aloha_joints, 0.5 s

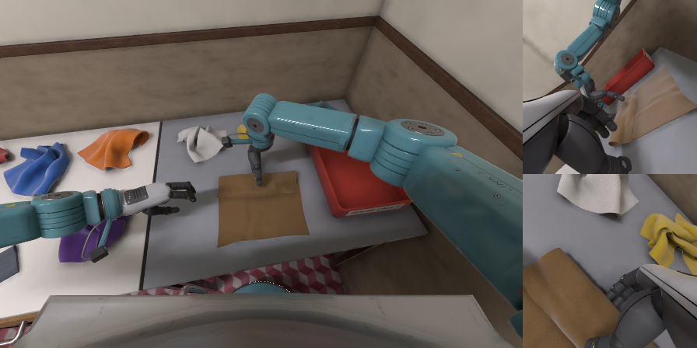R joints 75 5 -87 70 65 -81 57, 469 11 35, -54 -8 -84, 83 13 -54, 58, tips 15 11 124, 21 84 125, 4 84 125. L joints 64 82 -100 126 0 5 51, 359 202 78, 25 -35 -91, -43 80 -42, 40, tips 15 -19 124, 21 -74 125, 4 -74 125. Torso joints 293. Base. Head 0 57. Camera 143 0 555, 54 0 -84, 0 -100 0
[1.112, 1.423, -1.748, 2.201, -0.004, 0.085, 0.895, 0.41, 0.015, -0.019, 0.124, 0.021, -0.074, 0.125, 0.004, -0.074, 0.125, 1.314, 0.093, -1.511, 1.222, 1.135, -1.418, 0.991, 0.61, 0.015, 0.011, 0.124, 0.021, 0.084, 0.125, 0.004, 0.084, 0.125, 0.293, 0.000, 0.000, 0.000, 0.000, 1.000]

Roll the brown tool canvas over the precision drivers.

[1.112, 1.423, -1.748, 2.201, -0.004, 0.085, 0.895, 0.42, 0.015, -0.019, 0.125, 0.022, -0.074, 0.125, 0.004, -0.075, 0.125, 1.311, 0.129, -1.529, 1.329, 1.062, -1.403, 1.089, 0.68, 0.015, 0.005, 0.124, 0.021, 0.088, 0.125, 0.004, 0.089, 0.125, 0.293, 0.000, 0.000, 0.000, 0.000, 0.999]
